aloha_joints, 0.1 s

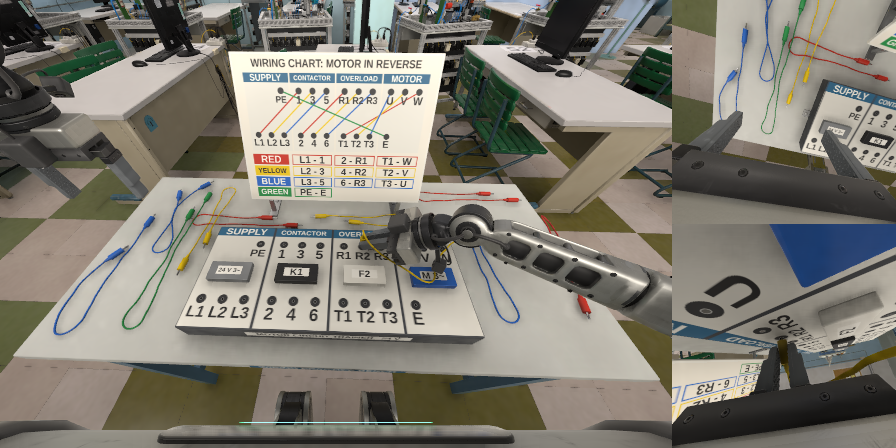R joints 37 53 -62 114 -102 37 -28, 413 -70 79, 27 75 -60, -94 34 0, 12. L joints 108 75 -99 100 -84 97 -155, 409 400 237, 0 0 -100, 0 -100 0, 110. Torso joints 426. Base. Head 0 50. Camera 115 0 495, 64 0 -77, 0 -100 0
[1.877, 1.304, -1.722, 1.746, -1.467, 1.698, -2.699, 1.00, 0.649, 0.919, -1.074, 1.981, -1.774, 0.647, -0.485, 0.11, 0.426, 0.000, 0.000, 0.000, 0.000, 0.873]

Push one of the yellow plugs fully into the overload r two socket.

[1.876, 1.299, -1.722, 1.739, -1.465, 1.699, -2.702, 1.00, 0.638, 0.898, -1.091, 1.949, -1.791, 0.646, -0.493, 0.00, 0.425, 0.000, 0.000, 0.000, -0.003, 0.872]
